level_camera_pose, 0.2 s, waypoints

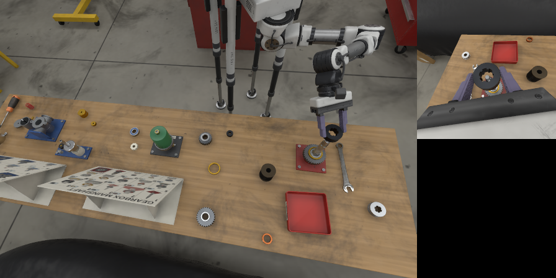R 345 667 318, 16 65 -75, -98 1 -21, 57. Base. Camera 1715, -9 90 42, 99 10 0
R586667330516565425402501479057 B500500500

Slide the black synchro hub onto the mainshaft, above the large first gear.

R587671328516565425402501480047
